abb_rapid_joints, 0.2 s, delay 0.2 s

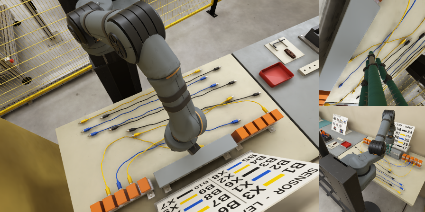R joints 16 -33 57 89 -11 47 16, 579 68 976, -11 -1 -99, -23 -97 4, 25. Torso joints 938. Base. Camera 730 -47 1683, -42 17 -89, 44 90 -4
MoveAbsJ [16.5,-32.7,56.6,89.5,-10.7,46.9,16.2], vmax, fine, tool0;
g_MoveTo 25.0;
Set_torso [937.5];
Set_base [0.0,0.0,0.0];

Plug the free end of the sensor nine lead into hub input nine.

MoveAbsJ [13.4,-34.6,66.2,85.3,-7.8,35.9,16.9], vmax, fine, tool0;
Set_base [0.0,0.2,0.0];
